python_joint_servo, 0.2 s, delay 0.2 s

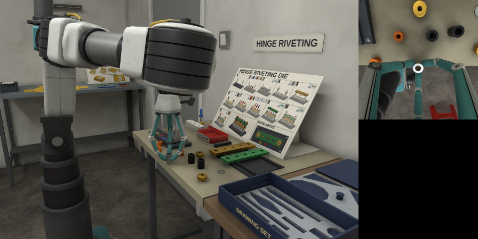R joints 85 72 -88 137 -99 87 3, 316 -227 24, 0 0 -100, -46 -89 0, 16, tips 0 -15 199, 12 8 199, -12 8 199. Torso joints 281. Base. Camera 28 -931 356, 40 88 -27, 91 -42 0
arm.servo_j([1.478, 1.254, -1.537, 2.392, -1.726, 1.519, 0.051])
arm.gripper.move(0.016)
arm.move_thumb(0.000, -0.015, 0.199)
arm.move_index(0.012, 0.008, 0.199)
arm.move_middle(-0.012, 0.008, 0.199)
torso.move(0.281)
base.move(0.000, 0.000, 0.000)

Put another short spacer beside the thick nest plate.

arm.servo_j([1.631, 1.000, -1.497, 2.339, -1.563, 1.616, 0.133])
arm.gripper.move(0.001)
arm.move_thumb(0.000, -0.005, 0.196)
arm.move_index(0.001, 0.000, 0.195)
arm.move_middle(-0.001, 0.001, 0.195)
torso.move(0.279)
